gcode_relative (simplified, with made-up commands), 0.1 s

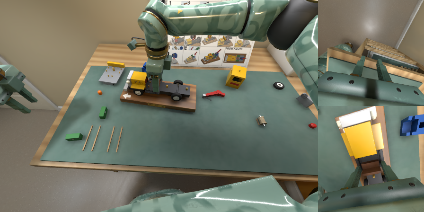R 518 -70 81, -1 -1 -100, 94 -35 0, 58. L 489 375 83, 0 1 -100, 99 -13 0, 34. Base. Head -10 55. Camera 165 -12 436, 57 -10 -82, -17 -98 0

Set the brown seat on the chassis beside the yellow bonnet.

T1 G91 G1 X-0.2 Y-0.1 Z7.9
